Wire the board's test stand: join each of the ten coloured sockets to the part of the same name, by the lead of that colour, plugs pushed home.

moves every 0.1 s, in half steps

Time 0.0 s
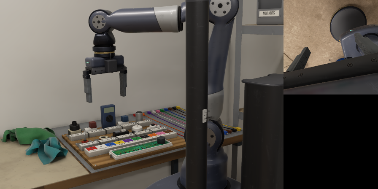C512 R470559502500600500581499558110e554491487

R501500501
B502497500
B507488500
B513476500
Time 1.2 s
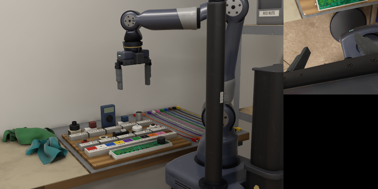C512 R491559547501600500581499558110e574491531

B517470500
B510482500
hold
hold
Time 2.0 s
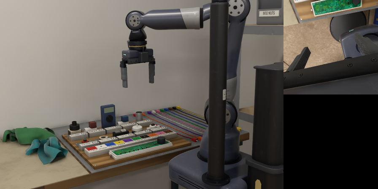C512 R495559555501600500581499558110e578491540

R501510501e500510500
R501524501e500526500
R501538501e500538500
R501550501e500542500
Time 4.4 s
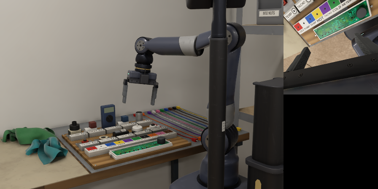C512 R494584583483598492596519523106e574515538

R494514596489546520460
R496514592489546520460
R494514591487546521464
R496512586487546521500
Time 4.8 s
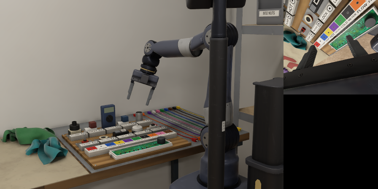C512 R492587603465593491593534487070e568515543

R496510583487546518500
R496510581487544518500
R496512583489546520500
R497512579489546520500
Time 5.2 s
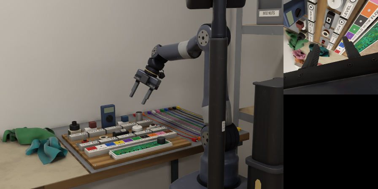C512 R492589621450587497577543453056e564516550

R496510578487546521500
R496510578489544520500
R496510578487546518500
R497510576487546518500
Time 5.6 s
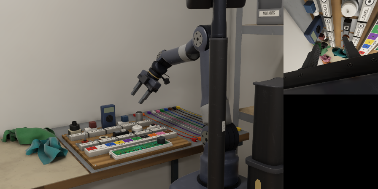C512 R491592637439579508550546427056e561517558

R497510576487546521500
R497508576487544521500
R499508578489544520500
R497510579489546520500
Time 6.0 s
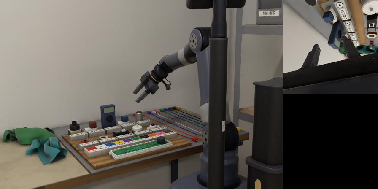C512 R490594655433570523515543411056e559519567

R497512579487546518500
R497510579487546518500
R497510582487546521500
R497510585487546521500
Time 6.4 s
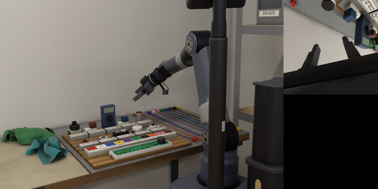C512 R489597672434564539478533408056e556523575

R499512586489546520500
R497512588489544520500
R497514593487546518500
R497518593487546518500
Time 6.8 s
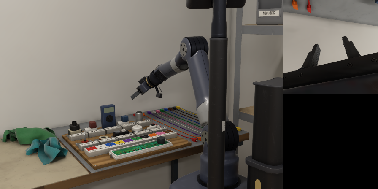C512 R489600692442560555444519420056e552528586

R496524595489544520500
R497536593489542520500
R497550591489540517500
R499560569492532514500
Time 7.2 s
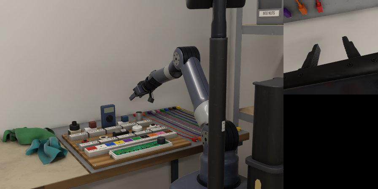C512 R488610712452558566421503439056e546539599

R499562547494524508500
R500548523499512504500
R500532508
R501514501500502500500
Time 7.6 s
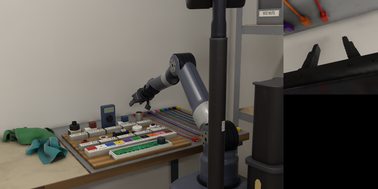C512 R488620717455557569416500446056e543547605

hold
hold
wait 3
R503496497
hold
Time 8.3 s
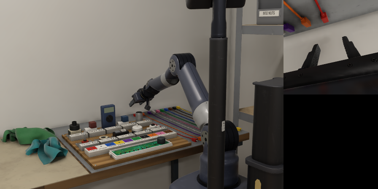C512 R488619717456558569416500446056e543547605

hold
hold
R501512499500500500469
R500526497
R500532497
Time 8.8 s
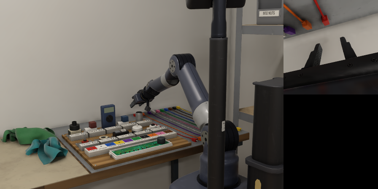C512 R488622717456558569416500446042e542548606

R500532497
R501532499
R501532499
R501528499
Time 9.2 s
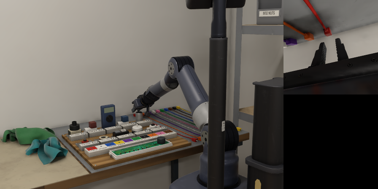C512 R488629716456558569416500446025e541551608

R501524499
R500518500
R500512500
R500506497
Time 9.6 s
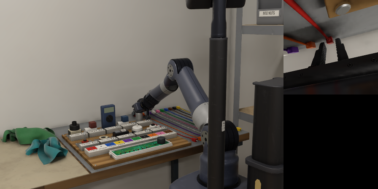C512 R488634717456558569416500446025e541553610

R500502497
hold
hold
R501498499501500501475
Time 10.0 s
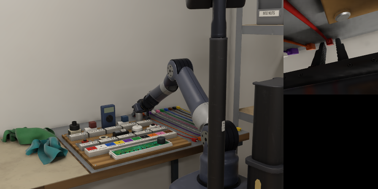C512 R487635716456558569416500446025e540553610

hold
hold
hold
hold
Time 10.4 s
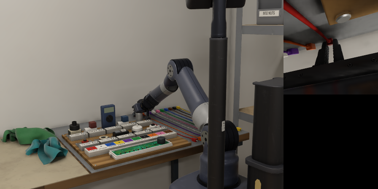C512 R487635716456557569416500446013e541553610

hold
R501482499
R501460499500498497500
R501430499501490490500
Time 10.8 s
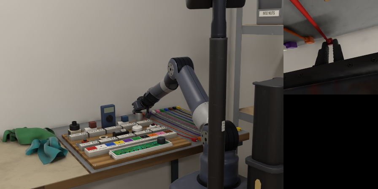C512 R487629716456558568417501445013e541551609

R503408494503482480500
R504400482506474472500
R501408465507468465500
R499434445507464462500
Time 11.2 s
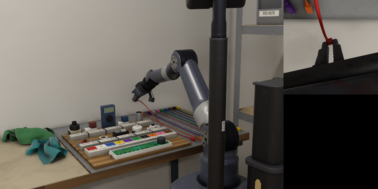C512 R487609712456565562432521430013e544543602

R497456429508464460500
R498474419508462460500
R498486419507464462500
R499494422506464460500
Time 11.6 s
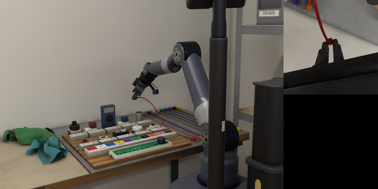C512 R487605697459573555459540418013e545534591

R497498424506464460500
R499502425507464462500
R500502426507464462500
R500502426507464462500
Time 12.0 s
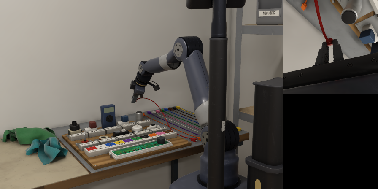C512 R486605681468581549496551414013e545528582

R500502429506464463500
R499504428507464462500
R499504428507464462500
R501502428507464462500
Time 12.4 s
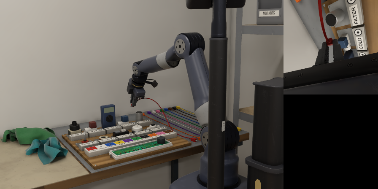C512 R485606663480586546539550423013e545524573

R500502426506464460500
R500504426507466462500
R500504424507464462500
R501502422507464462500
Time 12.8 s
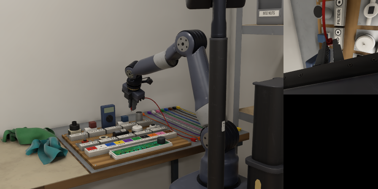C512 R485606649491588547567540438013e546521565

R500502421507466462500
R500504415507464462500
R500506409506464460500
R501506402506464460500
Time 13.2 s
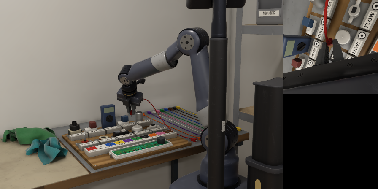C512 R485607628505585552592517465013e546519557

R500510401506466463500
R500524418504474473500
R500540443503484483500
R500542469
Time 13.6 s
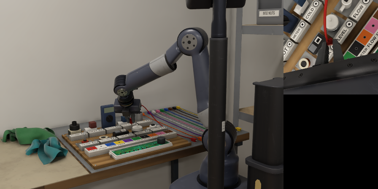C512 R485613612511582557598500482013e545519552

R500532489
R503516500
hold
hold
hold
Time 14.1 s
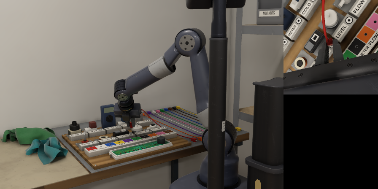C512 R485617612510582556598500481013e543519552

hold
hold
R501500501
hold
R501500501
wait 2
R499510501
R496520501
R497524500
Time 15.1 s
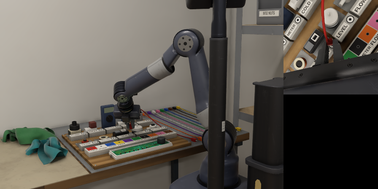C512 R484619612511582556598500481013e542520553

R500522500
R503518500
R503514500
R500514500
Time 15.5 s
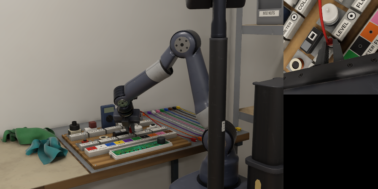C512 R484623612511582556598500481013e539521554

R500518500
R501518501
hold
hold
R503514503
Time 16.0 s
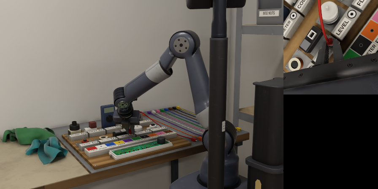C512 R484624612510582557598501481013e538521554

R501520501
R501524501
R503522503
R503522503
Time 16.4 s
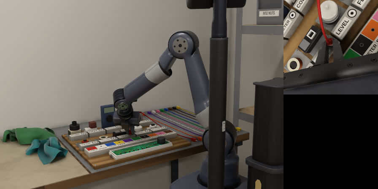C512 R484625612511581558598500481013e537522554

hold
hold
R503512503
R503502503496500499510
R503500503
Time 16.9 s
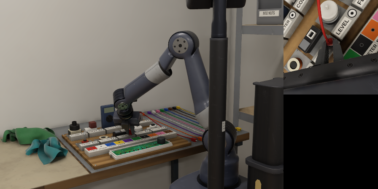C512 R484625612511581557598500481015e538522554

hold
hold
R501498499499500501500
hold
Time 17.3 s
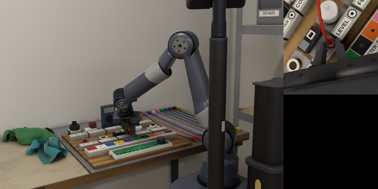C512 R484625612511582556598500481023e538522554

hold
hold
R500484489
R499464479
R497436477493496499500
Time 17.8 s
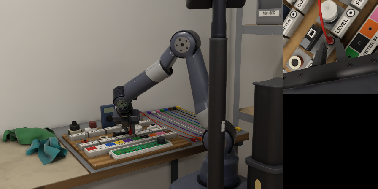C512 R483622610511582556598500481023e540520553

R501412482483492497500
R510402490473488496500
R524406496467486493533
R552424499462482493500
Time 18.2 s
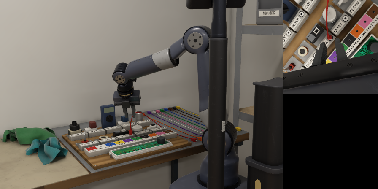C512 R485602607510590542599494490024e552517549

R579448500458480492500
R595468501456480490500
R599482503456478490500
R598494501456478490500
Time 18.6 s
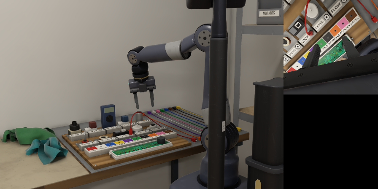C512 R504594607511599513599488508056e562516547

R598498501455480489500
R596502503455480489500
R595504504456480490500
R596510503455478489500
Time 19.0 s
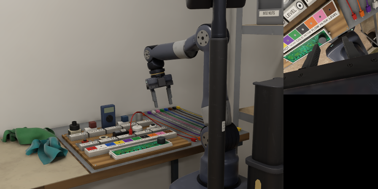C512 R524593608518597482595487527056e562516551

R598518501455478489500
R596532503455480489500
R596546503458480489500
R585564503460480489500
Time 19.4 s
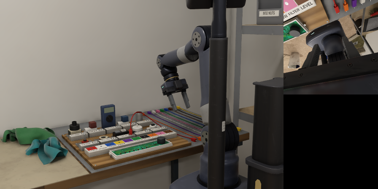C512 R545600608529584455589494545056e560518562

R565578503465482490500
R544582504472486492500
R525574503483492494500
R513554499492496497500
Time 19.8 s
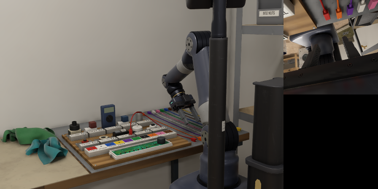C512 R555614609537572442584500554056e556524578

R504536499
hold
R501504499
hold
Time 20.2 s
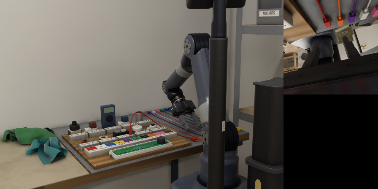C512 R555621608539571441584500555056e555525581

hold
R501510501501500499467
R501522501
R503528503500498500500
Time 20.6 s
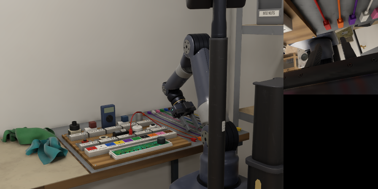C512 R556623609539571441584500555042e554526582

R503528503
R503528503
R501526501
R501526501
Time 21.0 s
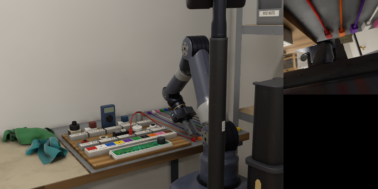C512 R556628609539571441583500555023e553528586

R500524500
R501518499
R501514499
R500508500
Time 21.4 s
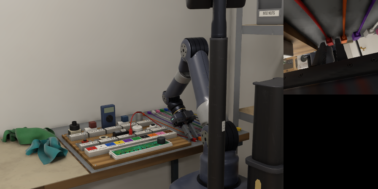C512 R556634609539571441583500555023e552530588

R500504500
hold
hold
R501500499500500500477
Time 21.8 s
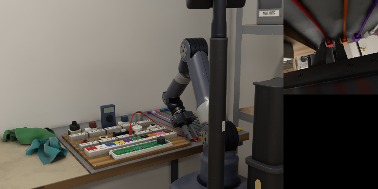C512 R556634609539571441583500555023e552530589

hold
hold
hold
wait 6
R500480497
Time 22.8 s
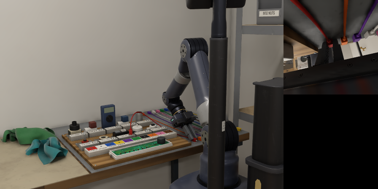C512 R556634609539571441583500555013e552530589

R500456497501500501500
R496428496507500504500
R487408493511500508500
R460410483517500511500
